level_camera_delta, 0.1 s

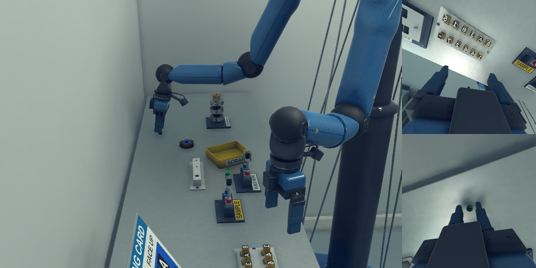R -181 705 1599, -17 99 2, 10 0 100, 32. L 173 586 827, 0 100 0, -33 0 94, 94. Base. Camera 735, -1 42 91, 100 2 0

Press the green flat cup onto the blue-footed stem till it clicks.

R500513500500500500500 B500500500
